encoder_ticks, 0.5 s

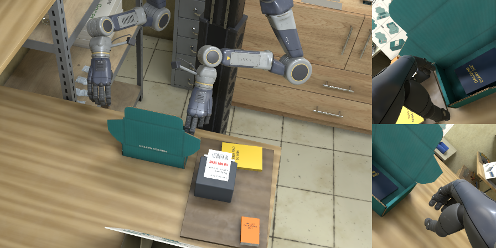R joints -36 -2 47 108 33 -70 -39, 451 -173 992, 14 13 -98, 87 46 18, 25, tips 15 27 124, 21 67 125, 4 67 125, -12 67 121, -28 69 109. L joints 71 27 -120 114 -11 -84 72, 391 115 964, 2 -4 -100, -96 -29 -1, 89, tips 15 5 124, 24 -99 125, 7 -99 126, -10 -41 66, -21 -39 59. Torso joints 748. Base. Camera 1413 524 2174, -62 -26 -74, -45 89 6
1639,2026,2586,3277,2424,1247,1608,25,15,27,124,21,67,125,4,67,125,-12,67,121,-28,69,109,2858,2351,688,3341,1918,1091,2862,89,15,5,124,24,-99,125,7,-99,126,-10,-41,66,-21,-39,59,748,0,0,2048

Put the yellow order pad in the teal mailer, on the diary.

1638,2027,2586,3277,2423,1247,1609,26,15,27,123,21,67,126,4,67,125,-12,67,121,-28,69,109,3102,2665,513,3433,2039,1290,2966,89,15,5,124,24,-98,125,7,-99,125,-10,-41,66,-21,-39,59,747,0,0,2048
